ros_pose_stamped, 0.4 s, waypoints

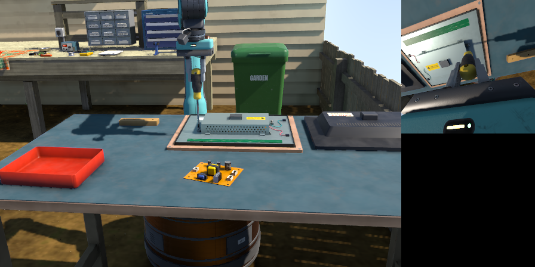R 491 71 1054, -2 1 -100, -7 -100 -1, 31. Base. Camera 1706 240 1296, -93 -12 -33, -12 99 -4
pose: {position: {x: 0.4911, y: 0.0708, z: 1.0538}, orientation: {x: -0.999, y: 0.034, z: 0.008, w: 0.004}}
gripper: {position: 0.0307}
base: {forward: 0.0000, left: 0.0000, turn_left: 0.000}

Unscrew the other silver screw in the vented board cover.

pose: {position: {x: 0.4925, y: 0.0609, z: 1.0961}, orientation: {x: -0.999, y: 0.043, z: 0.005, w: 0.003}}
gripper: {position: 0.0000}
base: {forward: -0.0002, left: 0.0000, turn_left: 0.000}
